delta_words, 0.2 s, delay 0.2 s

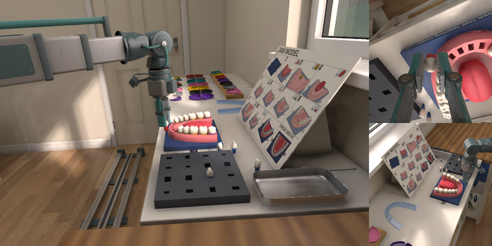R -80 257 702, 0 100 -1, 36 1 93, 16. Base. Camera 338, -2 36 93, 100 6 0

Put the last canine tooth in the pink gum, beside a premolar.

R right 30 down 3 away 15 cw 23 close 16 B500500500
